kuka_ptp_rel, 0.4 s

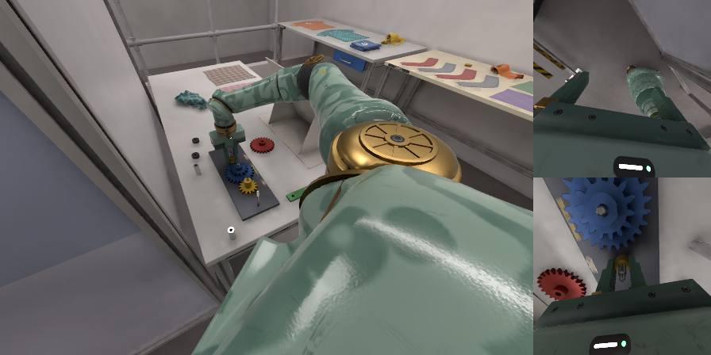R joints 92 67 -109 79 -110 79 25, 473 -491 884, 0 -1 -100, 57 82 0, 22. L joints -11 133 6 111 147 -74 43, 410 389 1098, 0 -1 -100, 0 -100 1, 110. Torso joints 347. Base. Head -62 48. Camera 100 -69 1381, 31 -59 -74, -88 -47 0

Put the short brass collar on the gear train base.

R: PTP_REL {A1 -0.43, A2 -0.16, A3 0.06, A4 -0.20, A5 0.12, A6 -0.44, A7 0.15}
R: GRIP(10.2)
